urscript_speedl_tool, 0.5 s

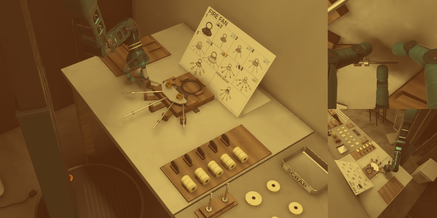R -93 1277 1441, 1 100 1, -61 0 79, 34, tips 0 -25 152, 21 12 152, -22 13 152. Base. Camera 1324, 1 71 70, 100 -1 0

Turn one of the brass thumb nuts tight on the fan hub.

speedl(in_tool([-0.033, -0.102, -0.100, -0.01, 0.02, -0.54]), a=5)
rq_move(197)
set_thumb([0.000, 0.000, 0.000])
set_index([0.000, 0.000, 0.000])
set_middle([0.000, 0.000, 0.000])
set_base([0.000, 0.000, 0.000])
